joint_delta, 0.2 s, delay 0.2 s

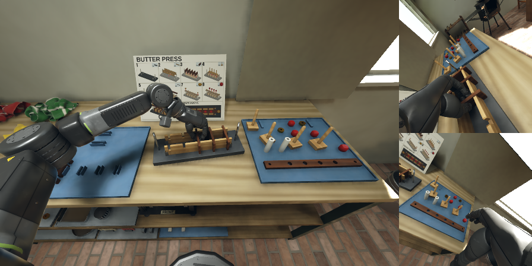R joints 4 82 48 119 88 -98 23, 370 -435 259, 0 0 -100, 100 0 0, 96, tips 15 -12 123, 21 106 124, 4 106 125, -13 107 122, -28 104 102. L joints 87 35 -78 87 100 -61 -31, 541 60 66, -1 -4 -100, -20 98 -3, 4, tips 15 -38 125, 24 -57 125, 6 -56 125, -10 -42 56, -22 -42 51. Torso joints 192. Base. Head 6 37. Camera 154 7 496, 69 8 -72, 10 -99 -2

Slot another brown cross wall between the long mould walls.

L499500500500499501499506t500503500i500496500m500497500r500500500l500500500 B500500500
